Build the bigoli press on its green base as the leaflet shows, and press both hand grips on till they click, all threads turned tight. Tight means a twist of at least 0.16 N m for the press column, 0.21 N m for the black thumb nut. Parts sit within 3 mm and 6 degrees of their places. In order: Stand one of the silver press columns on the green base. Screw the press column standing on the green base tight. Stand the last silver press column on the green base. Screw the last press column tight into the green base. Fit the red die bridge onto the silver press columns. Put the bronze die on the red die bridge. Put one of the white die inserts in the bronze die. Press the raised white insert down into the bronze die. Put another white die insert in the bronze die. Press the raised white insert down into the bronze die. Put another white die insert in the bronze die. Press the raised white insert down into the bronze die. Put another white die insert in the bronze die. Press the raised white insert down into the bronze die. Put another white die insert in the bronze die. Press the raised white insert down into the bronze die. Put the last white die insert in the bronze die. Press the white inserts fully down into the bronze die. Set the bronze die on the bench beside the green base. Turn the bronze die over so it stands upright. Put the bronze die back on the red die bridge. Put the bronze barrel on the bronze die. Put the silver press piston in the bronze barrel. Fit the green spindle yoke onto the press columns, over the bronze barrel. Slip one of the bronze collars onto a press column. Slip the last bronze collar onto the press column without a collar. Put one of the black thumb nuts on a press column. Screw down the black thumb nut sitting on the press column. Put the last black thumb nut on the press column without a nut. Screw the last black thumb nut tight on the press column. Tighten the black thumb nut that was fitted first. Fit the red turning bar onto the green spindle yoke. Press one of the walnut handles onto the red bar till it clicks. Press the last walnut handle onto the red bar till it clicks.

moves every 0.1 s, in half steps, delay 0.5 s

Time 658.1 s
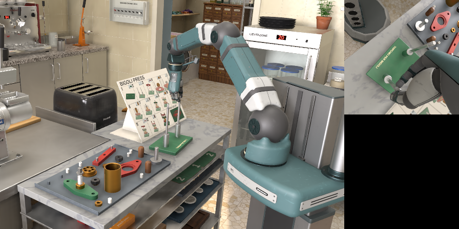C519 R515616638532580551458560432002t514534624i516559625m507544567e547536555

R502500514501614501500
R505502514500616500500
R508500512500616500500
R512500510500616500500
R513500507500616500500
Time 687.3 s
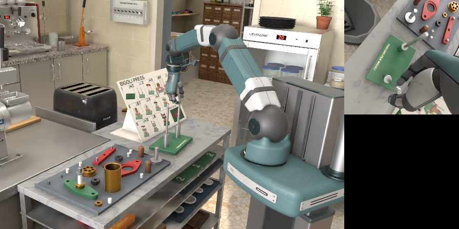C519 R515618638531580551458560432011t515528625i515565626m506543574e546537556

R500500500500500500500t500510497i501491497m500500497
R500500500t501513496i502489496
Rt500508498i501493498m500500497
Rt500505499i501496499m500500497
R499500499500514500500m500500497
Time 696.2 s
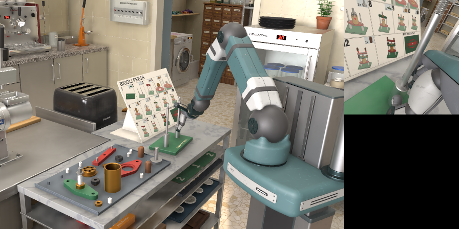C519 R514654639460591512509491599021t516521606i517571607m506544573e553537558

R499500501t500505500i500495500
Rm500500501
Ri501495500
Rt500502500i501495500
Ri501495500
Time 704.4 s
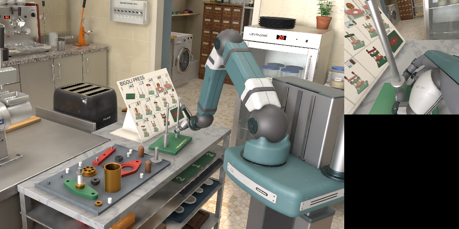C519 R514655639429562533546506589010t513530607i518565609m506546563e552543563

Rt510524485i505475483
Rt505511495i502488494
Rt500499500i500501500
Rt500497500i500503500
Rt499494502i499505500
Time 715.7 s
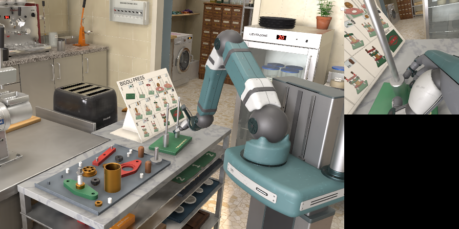C519 R514656639429562533546507588026t515519607i517575608m506545570e552543563

Rt501507499i501493498m500500499
Rt500504500i500496500m500499500
Rt500508498i501491497m500500499
Rt500499500i500501501m500500501
Rt501504498i501495498m500500499
R499500499500498497500t500497501i499504502m500500501
R494500503499492487500
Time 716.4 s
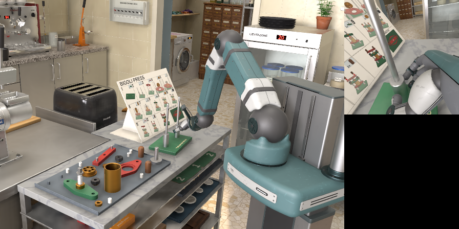C519 R514656639429562533546507588019t517523606i517570607m506544574e552543563

R491498505497486476500
R496496504497482470500
R499496501500480470500t500499500
R500498500501480472500
R499500501501478472500
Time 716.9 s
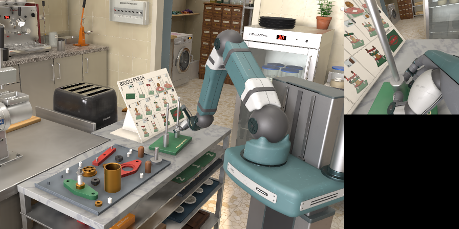C519 R514656639429563532545506589014t517526606i517568607m506543574e552543563

R500498503501478472500
R499498501502478473500
R499498501504478475500
R499498501505478476500
R497498503503486486500
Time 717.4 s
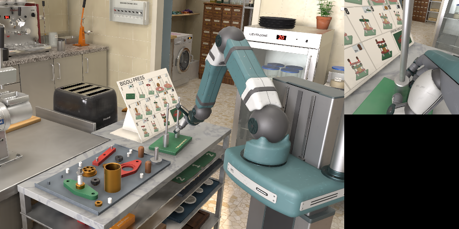C519 R513656639444581519529497596018t517524606i517570608m506544574e552540561

hold
Rt501505500i501495500
hold
Ri501495500
hold
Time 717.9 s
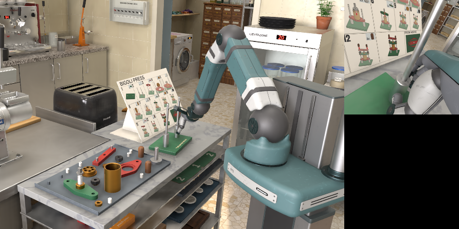C519 R514657639461591512508490599018t517524606i517570608m506543574e552539560

Rt500498500i500499499
Rt500509496i502488494m500500498
Rt502520490i504478487m500500497
Rt503527486i506474482m500500497
Rt503526485m500500497
Rt504528484i506472481m500500497
R500498503499502501500m500500497
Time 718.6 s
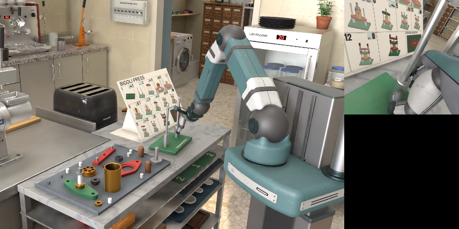C519 R514657639461591512507490599012t518527606i518566608m506543574e552539560

R500498503490508504500m500500497
R500498503480514508500
R500500503480520511500t505527482m500500497
R500500500484522515500
R501502499494524520500t507528481m500500497
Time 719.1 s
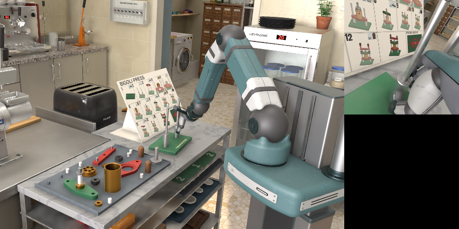C519 R514657639462592511507491599010t517529606i517565608m506544570e552539560

R503502497502524526500
R504502496506524527500m500501498
R504502496506522527500
R504504496508522529500
R504504496510520529500
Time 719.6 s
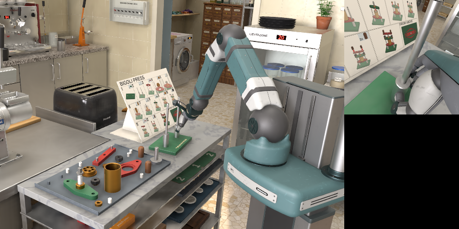C519 R513656639454589505522506597010t513529608i518565608m506544566e553538559

R506504497512518530500
R507504496510516529500t512526482i506471478m500500499
R506504497505512517500
hold
hold
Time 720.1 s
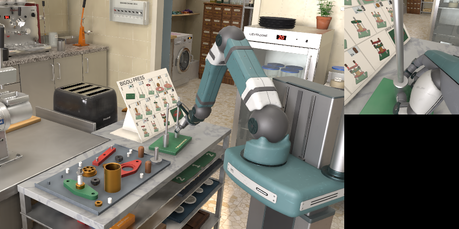C519 R513656639436574522539506592010t511531607i519566609m506545563e552540561

Rt510520490i503477485
Rt503506498i501492497
Rt499499500i499501500
Rt498496501i499504500
R506502500499502501500t499494500i499506499m500500501
Rt502488501i498510498m500499505
Rt504491501i498506498m500498507
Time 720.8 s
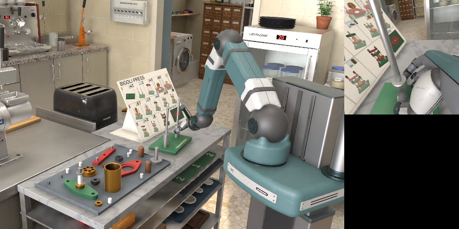C519 R513656639429562532545506589009t511531606i519566610m506545563e551543563

Rt505495500m500498508
Ri499500500m500500506
Rt503500499i500499500m500501504
hold
Rt501500500m500500502
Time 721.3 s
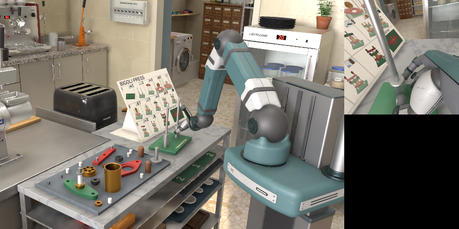C519 R514656639428562532546507588019t510524606i518572609m506545564e552543563

Rm500500501
R500496500
R500482500
R500468500
R500464500
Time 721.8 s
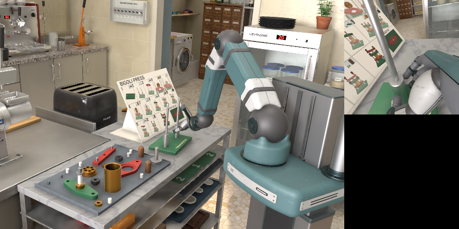C519 R514656639428562533546507588025t516519606i517575608m506544574e552543563

R500470500
R500484500
hold
hold
hold
Rt500499501i500501502m500500501
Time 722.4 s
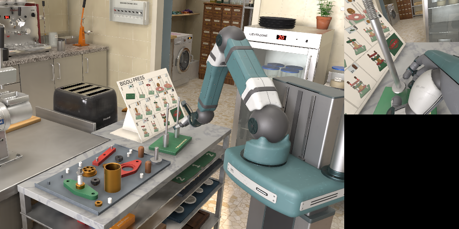C519 R514650639428562533546507588025t516519606i517575608m506544574e553539560

Rt501495509i500508511m499501513
Rt502484516i502520517m498517537
Rt501475515i504526513m499541547
Rt501475507i505518505m501553535
Rt498485501i506507500m500545519
Rt497493499i504504499m502538505
Rm501516499
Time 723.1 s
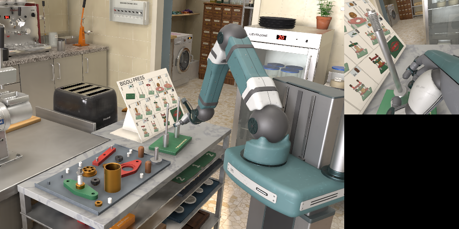C519 R514648639428562533546507588027t516518609i516577612m506543578e553537559

R502496496501500501500t499498500m501507500
Rm500501500
hold
hold
R501488499
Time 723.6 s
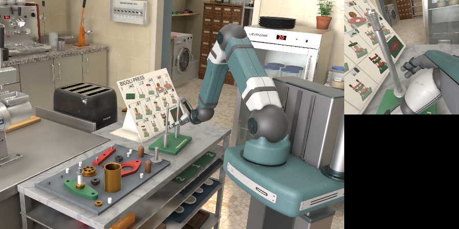C519 R514649640429562532546507588096t516489623i523603625m505599626e553538559

R500470500
R500444500
R500416500
R500400500
R500394500
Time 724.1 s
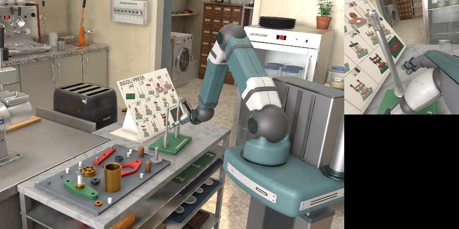C519 R514648639428561533546507588096t515487623i524606624m506606625e553538559

R497392497
R493394490497496497500t500504501i500498501m500498500
R484412474497492491500t500507501i500491501m500495500
R472440455495484486500t500508501i500492501m500495500
R461472441493478481500m500495500
